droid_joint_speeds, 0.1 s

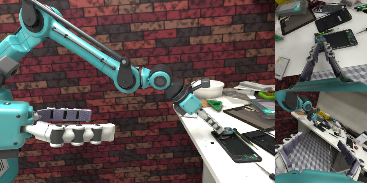R joints 22 19 160 68 52 95, 550 -188 198, 84 45 -29, 50 -85 14, 116. L joints -11 61 126 -11 46 15, 874 48 41, 70 0 -71, -1 -100 0, 18. Torso joints 59. Camera 624 -467 332, -1 96 -28, 100 -1 -7

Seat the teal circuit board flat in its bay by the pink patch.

[0.00, 0.00, 0.00, 0.00, 0.00, 0.00, 0.00, 0.00, 0.05, 0.00, 0.02, 0.05, -0.02, 0.87, 0.000]
